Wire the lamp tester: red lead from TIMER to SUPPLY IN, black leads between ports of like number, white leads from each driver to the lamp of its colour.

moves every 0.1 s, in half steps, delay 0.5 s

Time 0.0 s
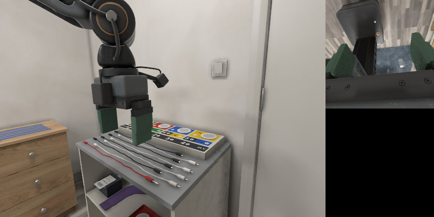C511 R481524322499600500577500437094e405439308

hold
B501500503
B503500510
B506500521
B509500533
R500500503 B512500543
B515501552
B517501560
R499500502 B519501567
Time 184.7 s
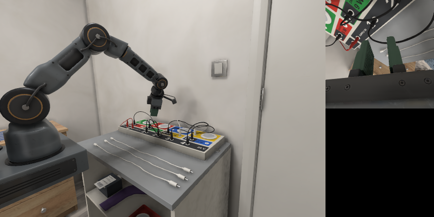C511 R484545463475592531509534406026e438457404

R404498520498522533500
R407498519498522533500
R407496519500522534500
R410496519500522534500
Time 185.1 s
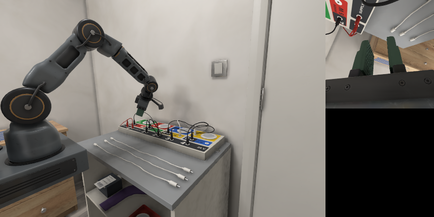C511 R464544467460584535485532406026e433453404

R417498519498522533500
R428510517498520533500
R438532514498520533500
R450562511498520530500
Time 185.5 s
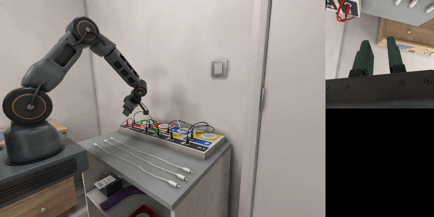C511 R444544471447574542463524410026e428450405

R461588509498518523500
R474606506500512517500
R485610504500506510500
R494592501499504504500
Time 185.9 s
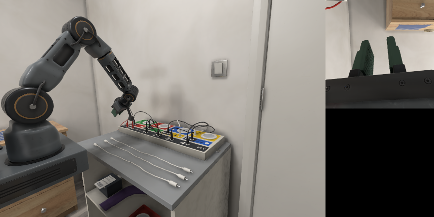C511 R427545475438560550445512417026e424450407

R498564499
R500536500500500500500
hold
R500502500
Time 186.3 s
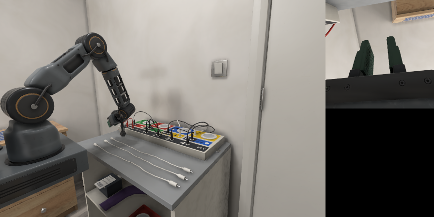C511 R420564477435550556435501424026e429460417

hold
hold
R500506497500500500496
R498514496
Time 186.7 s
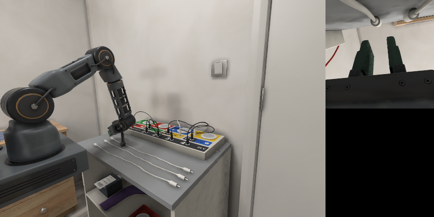C511 R419576477434550557435500424026e434471424

R498524499
R500528500
R500526500
R498520499
